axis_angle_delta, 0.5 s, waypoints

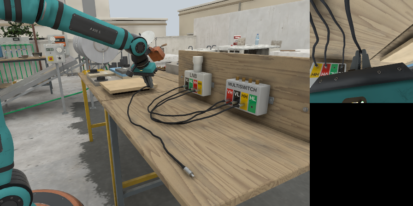R 572 409 100, 27 41 -87, -83 56 0, 7. Camera 525 -599 317, 6 95 -30, 100 -8 -3

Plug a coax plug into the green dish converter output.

position: 6.5 -1.7 0.3; rotation: 0.33 -0.33 -0.88 22.4; gripper: 0.0
